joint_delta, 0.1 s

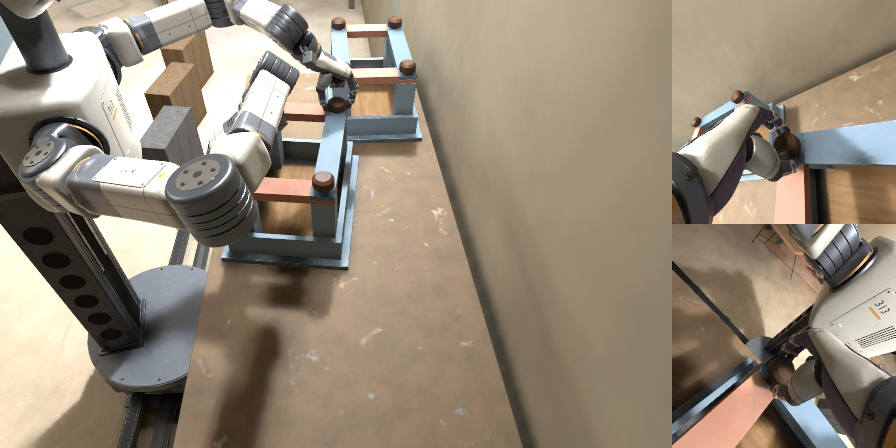R joints 108 42 -97 113 139 -103 -109, 347 -166 217, 0 0 -100, -100 -6 0, 40, tips 14 20 124, 24 75 125, 6 75 125, -10 40 65, -21 39 59. L joints 96 24 -84 95 61 -88 75, 611 47 217, 0 0 -100, -100 -9 0, 40, tips 16 -20 124, 24 -75 125, 6 -75 125, -10 -40 63, -21 -39 58. Torso joints 549. Camera 380 -898 821, 16 67 -73, 97 -24 -1

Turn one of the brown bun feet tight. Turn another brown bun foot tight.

R513558485511520587633484t501511498i499494499m500494498r500500497l500500498 L487551517510557621280484t500489498i500507499m500506499r500500497l501499497
